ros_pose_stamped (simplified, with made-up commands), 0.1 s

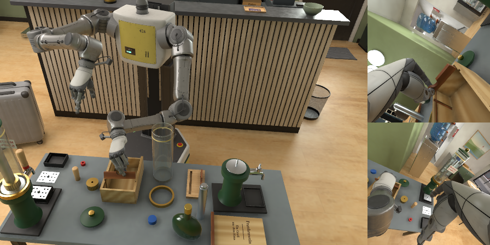R 644 31 326, 0 0 -100, 100 0 0, 73, tips 9 -10 133, 17 112 134, 7 47 80, -11 44 72. L 765 265 122, 27 54 -80, -86 -23 -45, 0, tips 17 -41 133, 18 -59 135, 7 -49 68, -11 -46 60. Base. Camera 1462 760 1046, -74 -26 -62, -36 93 4
right_pose: {position: {x: 0.6440, y: 0.0308, z: 0.3259}, orientation: {x: -0.707, y: -0.707, z: 0.001, w: 0.000}}
right_gripper: {position: 0.0734}
right_thumb: {thumb_x: 0.0087, thumb_y: -0.0101, thumb_z: 0.1330}
right_index: {index_x: 0.0166, index_y: 0.1123, index_z: 0.1339}
right_middle: {middle_x: 0.0066, middle_y: 0.0468, middle_z: 0.0803}
right_ring: {ring_x: -0.0108, ring_y: 0.0439, ring_z: 0.0715}
left_pose: {position: {x: 0.7655, y: 0.2654, z: 0.1224}, orientation: {x: -0.785, y: 0.532, z: 0.040, w: 0.317}}
left_gripper: {position: 0.0000}
left_thumb: {thumb_x: 0.0170, thumb_y: -0.0409, thumb_z: 0.1334}
left_index: {index_x: 0.0178, index_y: -0.0592, index_z: 0.1349}
left_middle: {middle_x: 0.0070, middle_y: -0.0491, middle_z: 0.0677}
left_ring: {ring_x: -0.0109, ring_y: -0.0462, ring_z: 0.0602}
base: {forward: 0.0000, left: 0.0000, turn_left: 0.000}

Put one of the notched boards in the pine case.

right_pose: {position: {x: 0.6440, y: 0.0308, z: 0.3258}, orientation: {x: -0.707, y: -0.707, z: 0.002, w: 0.000}}
right_gripper: {position: 0.0738}
right_thumb: {thumb_x: 0.0088, thumb_y: -0.0099, thumb_z: 0.1331}
right_index: {index_x: 0.0166, index_y: 0.1123, index_z: 0.1338}
right_middle: {middle_x: 0.0062, middle_y: 0.0467, middle_z: 0.0807}
right_ring: {ring_x: -0.0107, ring_y: 0.0439, ring_z: 0.0714}
left_pose: {position: {x: 0.7653, y: 0.2665, z: 0.1145}, orientation: {x: -0.781, y: 0.539, z: 0.029, w: 0.314}}
left_thumb: {thumb_x: 0.0220, thumb_y: -0.0606, thumb_z: 0.1256}
left_index: {index_x: 0.0209, index_y: -0.0403, index_z: 0.1265}
left_middle: {middle_x: 0.0070, middle_y: -0.0491, middle_z: 0.0676}
left_ring: {ring_x: -0.0109, ring_y: -0.0463, ring_z: 0.0602}
base: {forward: 0.0000, left: 0.0001, turn_left: 0.000}
